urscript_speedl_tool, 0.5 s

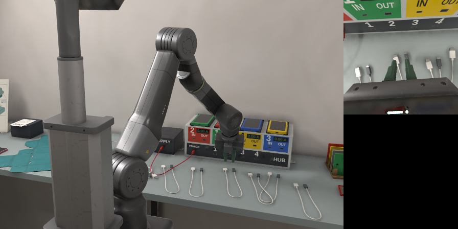R 242 579 1420, 11 90 41, 97 0 -26, 20. Base. Camera 641, 0 27 96, 100 -1 0

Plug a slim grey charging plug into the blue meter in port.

speedl(in_tool([-0.056, 0.206, -0.009, 0.02, 0.00, -0.04]), a=5)
rq_move(209)
set_base([0.000, 0.000, 0.000])
